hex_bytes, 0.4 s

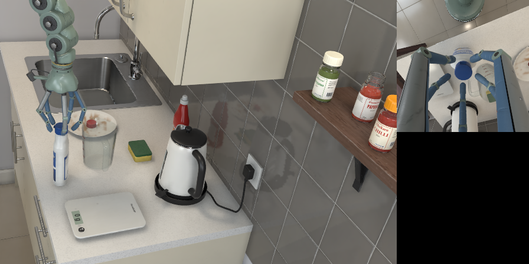R -298 886 1365, 0 100 0, 78 0 63, 58, tips 0 -35 191, 33 -11 192, 21 28 192, -21 29 192, -33 -11 192. Camera 1100, 8 52 85, 99 -15 0

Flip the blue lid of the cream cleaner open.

800800800800800800D298008B180175283680179A7708018667708018AE836801
